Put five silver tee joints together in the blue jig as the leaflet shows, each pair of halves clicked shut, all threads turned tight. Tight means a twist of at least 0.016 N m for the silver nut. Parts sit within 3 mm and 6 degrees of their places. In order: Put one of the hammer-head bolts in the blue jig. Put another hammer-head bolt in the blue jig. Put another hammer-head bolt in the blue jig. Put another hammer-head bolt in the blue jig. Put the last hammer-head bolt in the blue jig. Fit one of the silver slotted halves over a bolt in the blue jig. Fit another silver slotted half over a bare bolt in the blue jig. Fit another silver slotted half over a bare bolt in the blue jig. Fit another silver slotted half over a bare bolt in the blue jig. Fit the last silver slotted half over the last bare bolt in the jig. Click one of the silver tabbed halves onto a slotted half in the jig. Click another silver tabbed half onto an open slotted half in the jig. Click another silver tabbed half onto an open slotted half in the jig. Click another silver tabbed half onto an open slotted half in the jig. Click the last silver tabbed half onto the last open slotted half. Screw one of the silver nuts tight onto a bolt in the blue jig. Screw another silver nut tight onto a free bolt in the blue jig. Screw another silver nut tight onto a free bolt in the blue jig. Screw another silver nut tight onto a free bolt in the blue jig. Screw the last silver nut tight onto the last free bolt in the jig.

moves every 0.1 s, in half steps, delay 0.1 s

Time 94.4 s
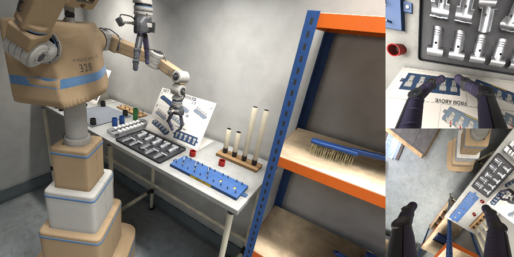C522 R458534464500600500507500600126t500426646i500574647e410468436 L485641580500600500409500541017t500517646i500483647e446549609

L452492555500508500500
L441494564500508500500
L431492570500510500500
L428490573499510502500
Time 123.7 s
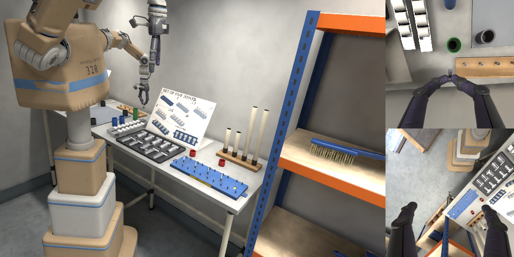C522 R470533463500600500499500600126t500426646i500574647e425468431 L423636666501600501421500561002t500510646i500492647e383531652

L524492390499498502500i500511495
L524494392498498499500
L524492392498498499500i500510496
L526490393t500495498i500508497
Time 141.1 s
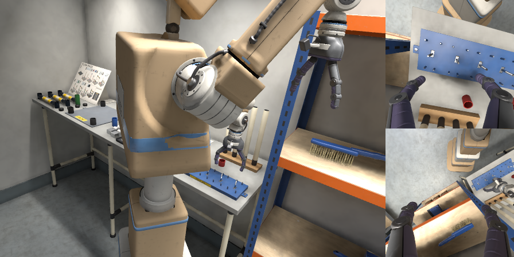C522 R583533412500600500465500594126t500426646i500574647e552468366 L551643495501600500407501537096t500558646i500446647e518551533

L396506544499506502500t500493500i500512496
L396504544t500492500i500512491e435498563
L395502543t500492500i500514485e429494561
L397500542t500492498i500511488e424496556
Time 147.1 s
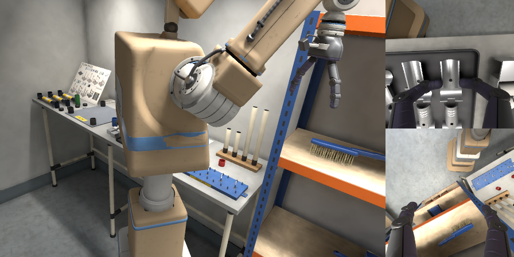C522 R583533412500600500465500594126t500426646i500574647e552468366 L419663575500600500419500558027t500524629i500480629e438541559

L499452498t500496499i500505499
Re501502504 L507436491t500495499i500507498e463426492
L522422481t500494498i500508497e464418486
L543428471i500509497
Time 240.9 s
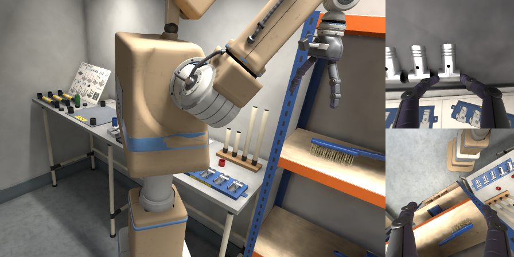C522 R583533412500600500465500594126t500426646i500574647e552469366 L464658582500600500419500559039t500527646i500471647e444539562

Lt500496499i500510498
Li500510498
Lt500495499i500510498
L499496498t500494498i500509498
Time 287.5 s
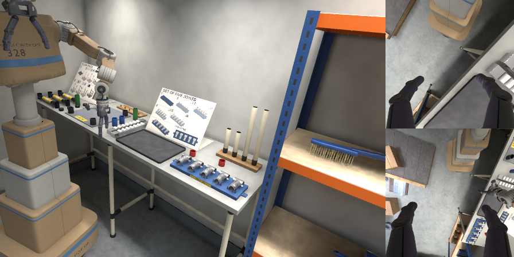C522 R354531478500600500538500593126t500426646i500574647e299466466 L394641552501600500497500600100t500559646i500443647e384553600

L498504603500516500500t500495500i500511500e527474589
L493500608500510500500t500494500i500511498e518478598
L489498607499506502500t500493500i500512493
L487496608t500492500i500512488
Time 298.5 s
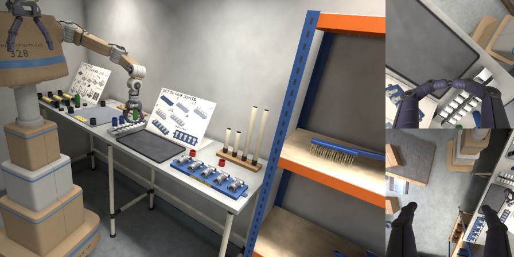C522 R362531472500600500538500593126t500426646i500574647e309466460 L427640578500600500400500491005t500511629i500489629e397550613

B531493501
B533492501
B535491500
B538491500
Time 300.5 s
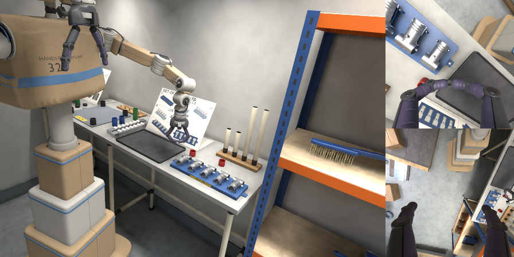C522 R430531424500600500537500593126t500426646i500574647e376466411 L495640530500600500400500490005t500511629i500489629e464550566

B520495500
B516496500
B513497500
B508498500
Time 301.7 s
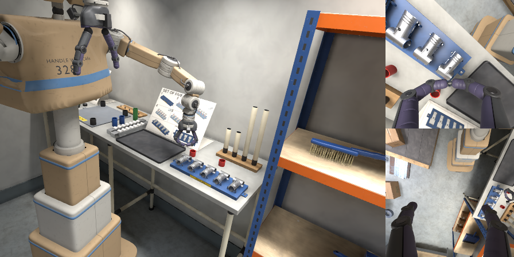C522 R438531418500600500537500593126t500426646i500574647e384466406 L504640524500600500400500490005t500511629i500489629e471550560

L493524494
L495530496
L495528496
L496524499499502498500
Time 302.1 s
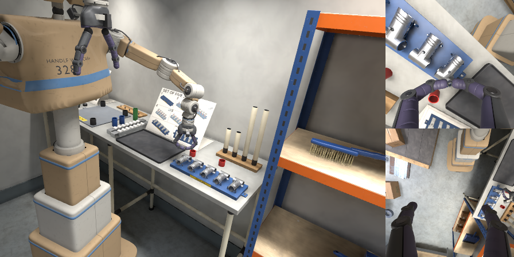C522 R438531418500600500537500593126t500426646i500574647e384466406 L503647523499600500400499490005t500511629i500489629e470553556

L496516499
L496506501500500500500
L496500501
hold
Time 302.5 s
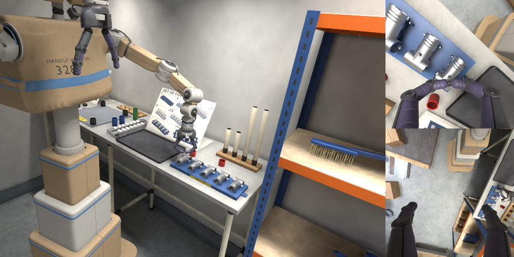C522 R438531418500600500537500593126t500426646i500574647e384466406 L503650523500600500400500491005t500511629i500489629e469555555

hold
hold
L496500501
L496504501
L496506499
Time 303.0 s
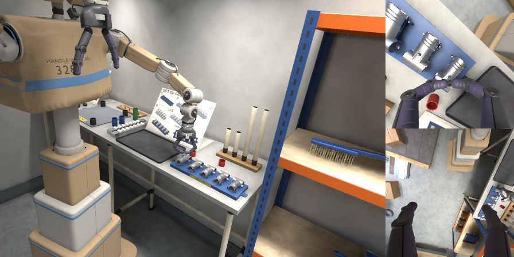C522 R438531418500600500537500593126t500426646i500574647e384466406 L503651523500600500400500491005t500511629i500489629e469555555

L496508499
L496508499
L496506501
L496504501
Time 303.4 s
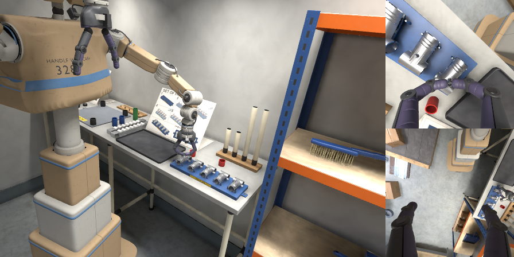C522 R438531418500600500537500593126t500426646i500574647e384466406 L503653523500600500400500491005t500511629i500489629e468556553

L496502501
L496502501
L496502501
hold
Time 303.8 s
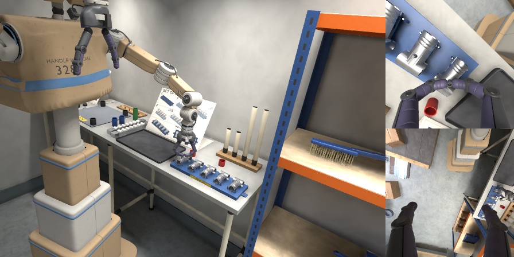C522 R438531418500600500537500593126t500426646i500574647e384466406 L503655523500600500400500491005t500511629i500489629e468557552

L496500499
hold
L496496501
hold
hold
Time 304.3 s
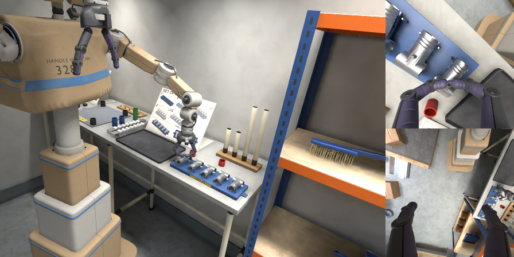C522 R438531418500600500537500593126t500426646i500574647e384466406 L503655523500600500400500491005t500511629i500489629e468557552

hold
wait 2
L496496501501516498500
L496496499500536500500
L496496501500556500500
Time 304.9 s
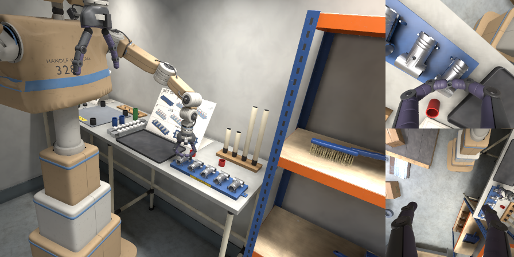C522 R438531418500600500537500593126t500426646i500574647e384466406 L503655523500600500400500503005t500511629i500489629e468557552

L496496501498574499500
L496496501498590499500
L498496501500604500500
L498496501500608500500
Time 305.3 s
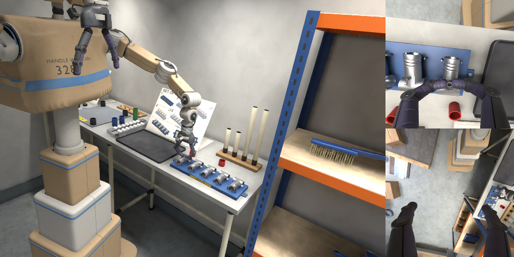C522 R438531418500600500537500593126t500426646i500574647e384466406 L503655523500600500422500563005t500511629i500489629e469555552

L496496499500610500500
L496496499500608500500e504480487
L496496501500608500500
L496496501500606500500
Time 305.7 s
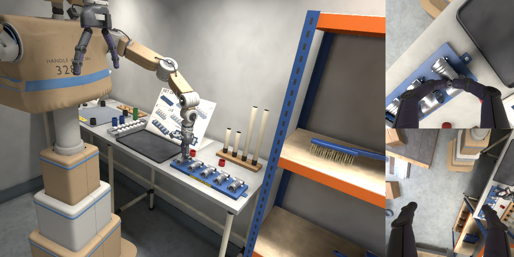C522 R438531418500600500537500593126t500426646i500574647e384466406 L503655523500600500492500600005t500511629i500489629e470551550

L498496501500610500500
L498496501500610500500
L496496501500608500500e497496495
L496496501498608499500
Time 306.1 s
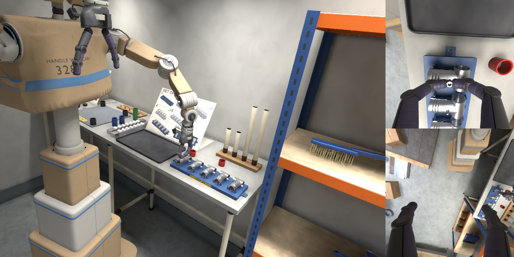C522 R438531418500600500537500593126t500426646i500574647e384466406 L503655522500600500568500574005t500511629i500489629e471548549

L495498503500608500500e497504497
L498496499500610500500
L498498501500608500500e495506495
L496496499500610500500e495508496
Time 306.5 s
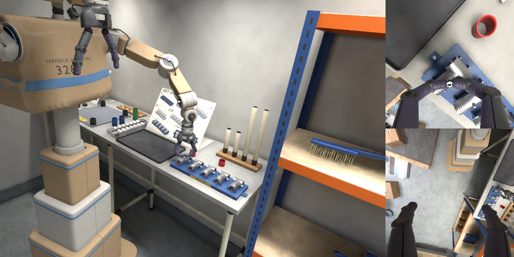C522 R438531418500600500537500593126t500426646i500574647e384466406 L503655523500600500600500502005t500511629i500489629e471548549

L496496501500610500500
L498496501500610500500e498502493
L498496501500608500500
L495498503500608500500e496504499
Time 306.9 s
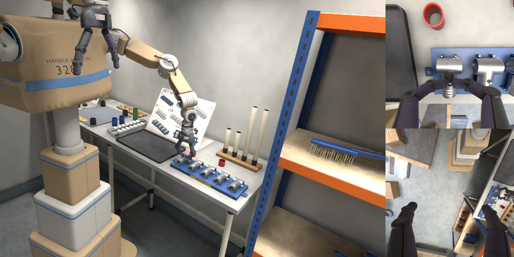C522 R438531418500600500537500593126t500426646i500574647e384466406 L503655523500600500569500428005t500511629i500489629e471548549

L496496499498608499500e498506499
L496496501500608500500e497506497
L496496501500608500500
L496498501500610500500e498500491
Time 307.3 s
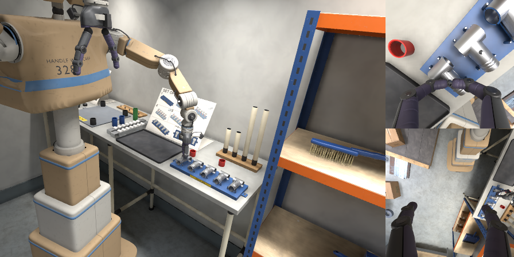C522 R438531418500600500537500593126t500426646i500574647e384466406 L503655523500600500496500400005t500511629i500489629e471547549

L498496499500602500500
L498496501500562500500
hold
hold
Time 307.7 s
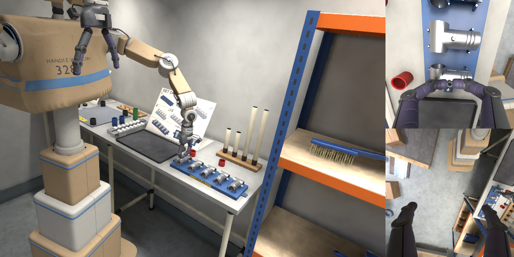C522 R438531418500600500537500593126t500426646i500574647e384466406 L503655523500600500449500414005t500511629i500489629e471546549

hold
L498496501500500500500
Lt500497498i500505498
L496496501500496500500t500499500i500502500
L496494501500486500500t500501500i500499500
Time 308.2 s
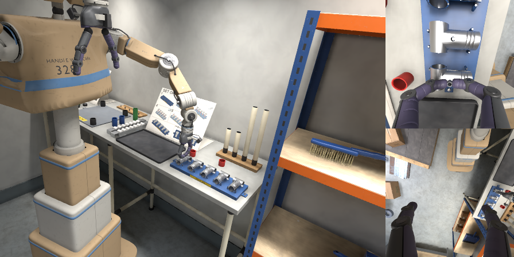C522 R438531418500600500537500593126t500426646i500574647e384466406 L503655523500600500450500413006t500511629i500489630e471546549

L496492501500462500500t500503500i500497500
L496492501500436500500t500504500i500496499
L496494501500412500500
L496494501501398498500i500498500
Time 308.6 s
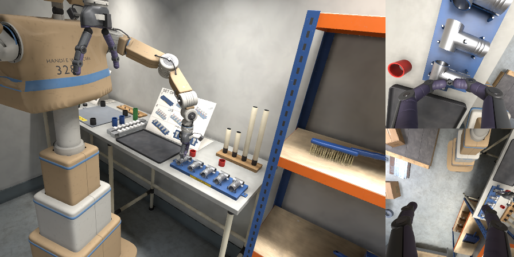C522 R438531418500600500537500593126t500426646i500574647e384466406 L503654523500600500493500400013t500515629i500485629e471548551

L496496501500390500500t500501500
L496496501500388500500t500501500i500499501
L496496501502390501500
L496496501502390501500i500499501
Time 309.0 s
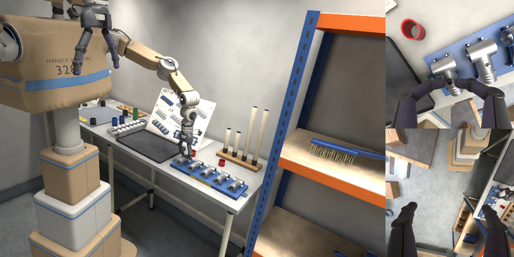C522 R438531418500600500537500593126t500426646i500574647e384466406 L503654523500600500569500427015t500516629i500484630e470552552

L496498499500390500500
L496496499500390500500
L496496501500388500500
L496496501500390500500
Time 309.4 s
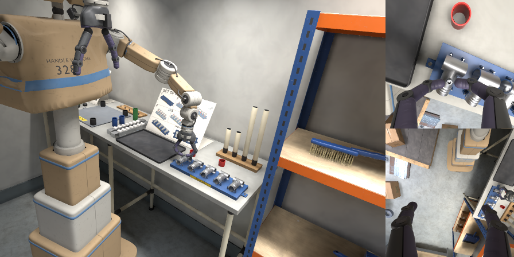C522 R438531418500600500537500593126t500426646i500574647e384466406 L503654523500600500600500501016t500516629i500484631e469555553

L496496501502388501500
L494498500502388501500
L494496500500388500500
L496496501500388500500
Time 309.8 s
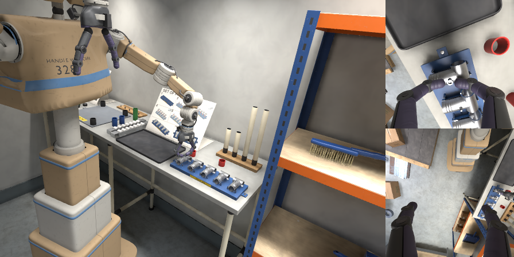C522 R438531418500600500537500593126t500426646i500574647e384466406 L503654523500600500565500576016t500516629i500484631e467559553

L496496501500390500500
L496496501500388500500
L496496501502388501500
L496496499502390501500
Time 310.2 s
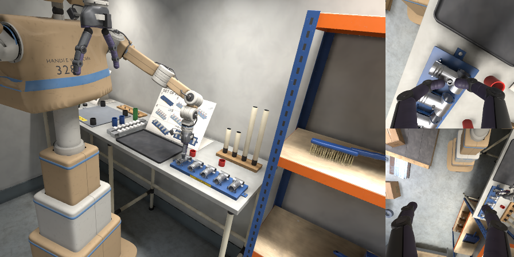C522 R438531418500600500537500593126t500426646i500574647e384466406 L503654523500600500488500599016t500516629i500484631e466561553

L494496498501390498500
L496496501501390498500
L496498501500388500500
L496500499500388500500
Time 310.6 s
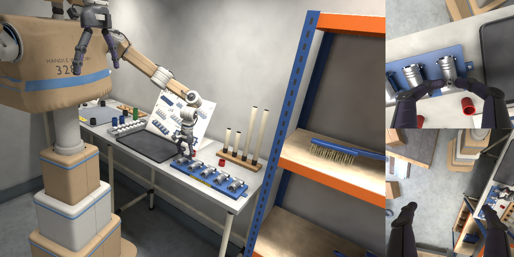C522 R438531418500600500537500593126t500426646i500574647e384466406 L503654523500600500418500558016t500516629i500484631e464564554

L496500501500388500500
L496500501500396500500
L496498501500436500500
L496496499501478498500
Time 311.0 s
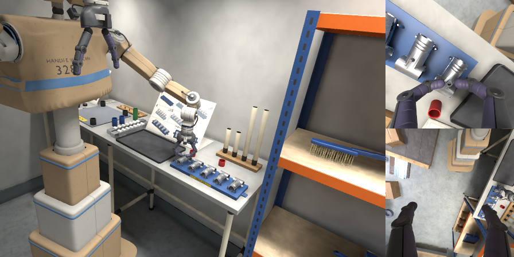C522 R438531418500600500537500593126t500426646i500574647e384466406 L503655523500600500400499492016t500516629i500484630e463567554

hold
hold
L496496501500506500500t500495501i500505500
L496496501500514500500
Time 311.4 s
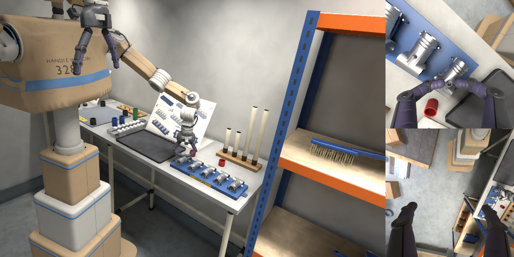C522 R438531418500600500537500593126t500426646i500574647e384466406 L503655523500600500400500492015t500516630i500485631e462567554

L496496501500538500500i500505500
L496496501500564500500t500496500i500505500
L496496501500588500500t500500499i500502499
L498496501498602499500t500499498i500505497
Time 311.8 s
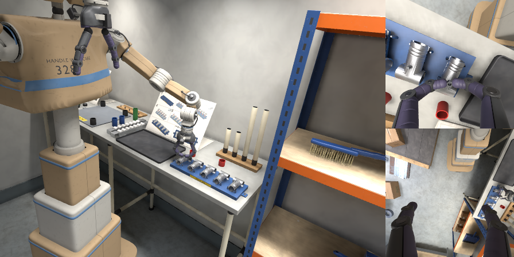C522 R438531418500600500537500593126t500426646i500574647e384466406 L503655523500600500406500535007t500512631i500488631e463566554

L498498501498612499500t500497497i500508495
L496496501500610500500t500496497i500507496
L496494501500612500500t500495498i500507497
L496494501500610500500
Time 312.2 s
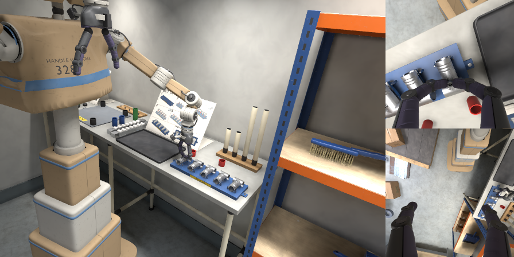C522 R438531418500600500537500593126t500426646i500574647e384466406 L503655523500600500464500593006t500512629i500490630e465563553

L496496501500610500500
L496496501500612500500i500507496
L496496501498610499500
L496496501498612499500
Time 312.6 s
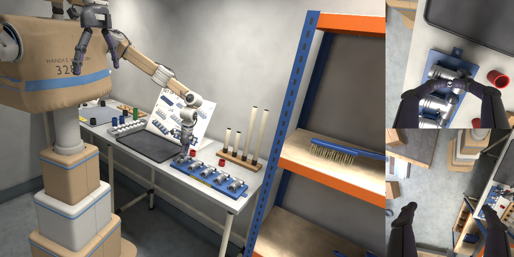C522 R438531418500600500537500593126t500426646i500574647e384466406 L503655523500600500544500590005t500511629i500489630e466561553

L496496501500612500500
L496496501500612500500e510480486
L496496499500612500500
L496496501500614500500
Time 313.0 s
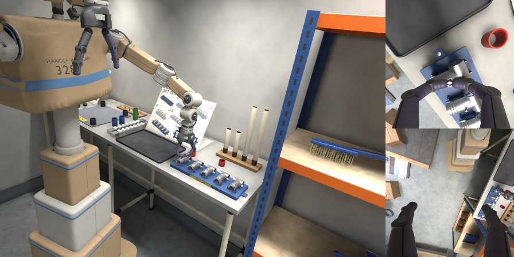C522 R438531418500600500537500593126t500426646i500574647e384466406 L503655523500600500596500528005t500511629i500490630e468557552

L496494499498612499500
L496496501500610500500
L496496501501610498500
L496494499498610499500
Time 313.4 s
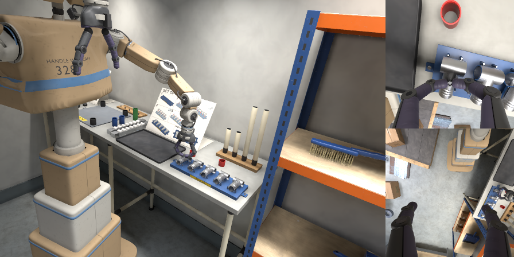C522 R438531418500600500537500593126t500426646i500574647e384466406 L503655523500600500585500447005t500511630i500490630e469554552

L496496501500610500500
L498496501500610500500
L498496501500612500500
L496496499498612499500
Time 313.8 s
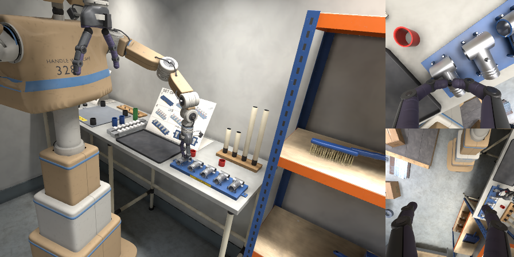C522 R438531418500600500537500593126t500426646i500574647e384466406 L503655523500600500517500401005t500511629i500490630e471550550

L496496501498610499500
L496496501500604500500
L498496501500562500500
L498496501500522500500
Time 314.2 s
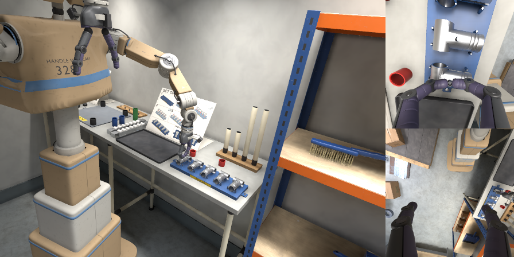C522 R438531418500600500537500593126t500426646i500574647e384466406 L503655523500600500451500413005t500511630i500490630e471546549

hold
hold
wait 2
L495496503
hold
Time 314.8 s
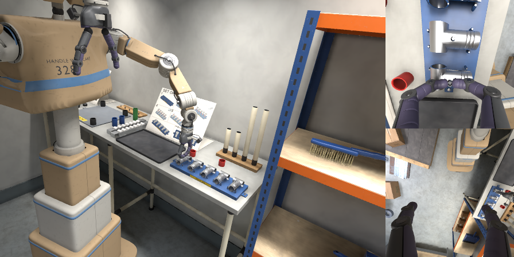C522 R438531418500600500537500593126t500426646i500574647e384466406 L503655523500600500449500414005t500511630i500490630e472546549

hold
hold
L498496501500496500500t500498499i500504498
L498496501500488500500t500499500i500501500
L496494501500462500500t500502500i500498500
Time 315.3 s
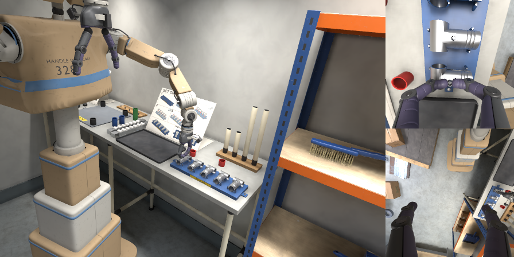C522 R438531418500600500537500593126t500426646i500574647e383466406 L503655523500600500452500413006t500512630i500489630e471547549

L496492501501436498500t500504500i500496500
L496492501501412498500t500504500i500496499
L496494501500396500500
L496496501500390500500i500498500
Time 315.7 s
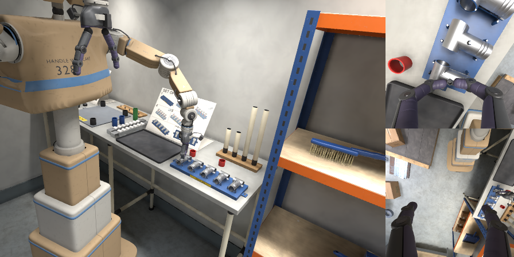C522 R438531418500600500537500593126t500426646i500574647e384466406 L503654523500600500502500400013t500516630i500486630e471549552

L496496499500388500500t500501500
L496496501500390500500i500499501
L496496501500390500500
L498496501500388500500
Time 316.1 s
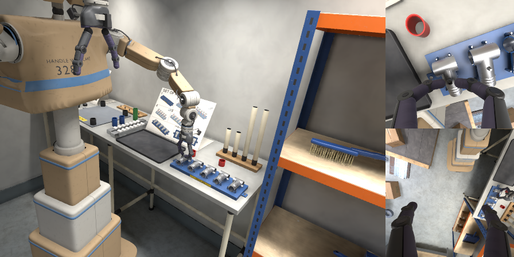C522 R438531418500600500537500593126t500426646i500574647e384466406 L503654523500600500576500435016t500517630i500484630e470553553

L496498501500390500500
L494498500502390501500
L496496499502390501500
L496496499500386500500
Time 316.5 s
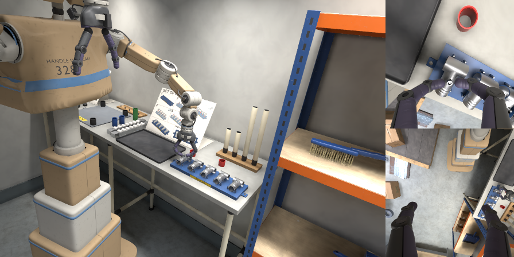C522 R438531418500600500537500593126t500426646i500574647e384466406 L503654523500600500599500512016t500517630i500484631e468556553

L494496500500388500500
L496496501500390500500
L496496501500388500500
L496496501500390500500
